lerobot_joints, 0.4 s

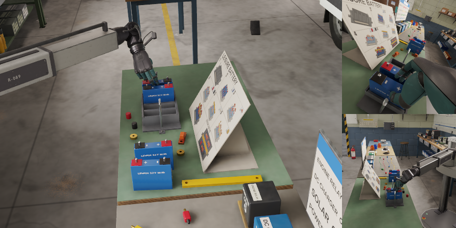R joints -18 87 281 -40 -98 134, 807 103 123, 31 -12 -94, -37 -93 0, 34, tips 15 19 122, 24 70 123, 6 68 122, -8 27 66, -17 31 57. Torso joints 701. Base. Camera 160 -1337 949, 38 76 -54, 88 -47 -5
{"j1.pos": -17.9, "j2.pos": 87.5, "j3.pos": 280.7, "j4.pos": -39.5, "j5.pos": -98.3, "j6.pos": 134.4, "grip.pos": 37, "thumb_x.pos": 14.9, "thumb_y.pos": 19.4, "thumb_z.pos": 121.6, "index_x.pos": 23.7, "index_y.pos": 69.6, "index_z.pos": 123.3, "middle_x.pos": 6.1, "middle_y.pos": 67.7, "middle_z.pos": 122.2, "ring_x.pos": -7.6, "ring_y.pos": 27.4, "ring_z.pos": 65.9, "little_x.pos": -16.8, "little_y.pos": 30.8, "little_z.pos": 57.1, "t1.pos": 701.0, "forward.pos": 0.0, "left.pos": 0.0, "turn_left.pos": 0.0}

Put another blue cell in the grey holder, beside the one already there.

{"j1.pos": -14.9, "j2.pos": 89.5, "j3.pos": 206.8, "j4.pos": -45.8, "j5.pos": -87.2, "j6.pos": 113.9, "grip.pos": 51, "thumb_x.pos": 14.9, "thumb_y.pos": 16.1, "thumb_z.pos": 121.6, "index_x.pos": 23.7, "index_y.pos": 78.2, "index_z.pos": 122.7, "middle_x.pos": 6.2, "middle_y.pos": 79.0, "middle_z.pos": 122.5, "ring_x.pos": -8.8, "ring_y.pos": 30.1, "ring_z.pos": 74.6, "little_x.pos": -17.5, "little_y.pos": 32.2, "little_z.pos": 68.0, "t1.pos": 701.2, "forward.pos": -0.1, "left.pos": 0.3, "turn_left.pos": 0.0}
